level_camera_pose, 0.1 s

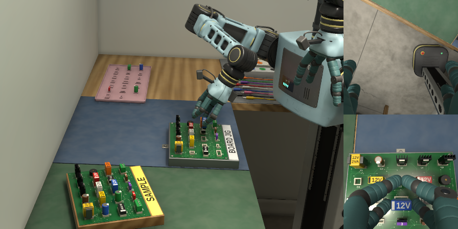R 117 647 1453, -50 87 0, 0 0 100, 0, tips 19 -5 130, 19 8 130, -19 21 131, -19 -20 131. L 355 401 1083, 0 100 0, -44 0 90, 112, tips 19 66 131, 19 -66 131, -19 -66 131, -19 66 131. Base. Camera 755, 2 40 91, 100 -5 0
R529662613450587500500500600000t500500500i500500500m500500500r500500500 L589600521500600500456500590112t500500500i500500500m500500500r500500500 B500500500

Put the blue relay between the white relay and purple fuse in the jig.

R530665613451587500499500600000t500502499i500496499m500496499r500504500
